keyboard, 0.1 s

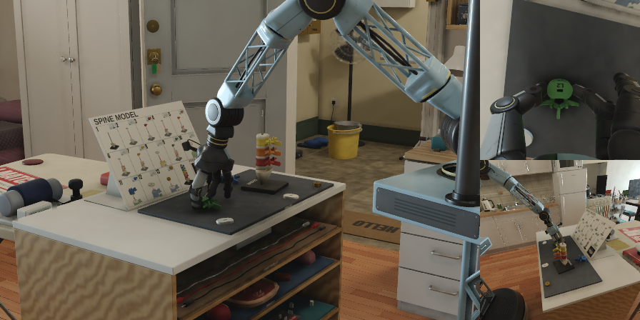R -109 597 1962, -24 96 15, 46 -2 89, 40, tips 0 -33 175, 30 103 173, 0 30 178, -30 101 173. Base. Camera 638, 0 24 97, 100 0 0

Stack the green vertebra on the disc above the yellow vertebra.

> d5 r18 w3 x15 index 0 -3 1 ring 0 -1 1
